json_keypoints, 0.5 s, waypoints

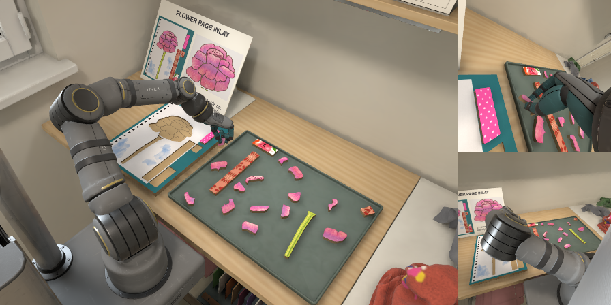R 501 125 53, 2 -4 -100, 57 -82 5, 0, tips 13 30 104, 13 48 105, 5 37 59. Base. Camera -141 -419 845, 55 44 -71, 64 -77 1
{"arm": {"points": [499.1, 129.7, 172.6, 495.7, 132.8, 52.2, 507.2, 116.4, 53.1], "thumb": [12.6, 30.1, 104.2], "index": [13.3, 48.3, 105.2], "middle": [5.1, 36.7, 58.9]}, "base": [0.0, 0.0, 0.000]}

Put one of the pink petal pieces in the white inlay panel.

{"arm": {"points": [508.4, 269.2, 170.0, 503.9, 270.0, 49.7, 523.3, 265.3, 50.6], "thumb": [12.9, 33.6, 103.3], "index": [13.3, 45.3, 104.3], "middle": [5.0, 36.4, 59.3]}, "base": [0.2, -0.1, 0.000]}
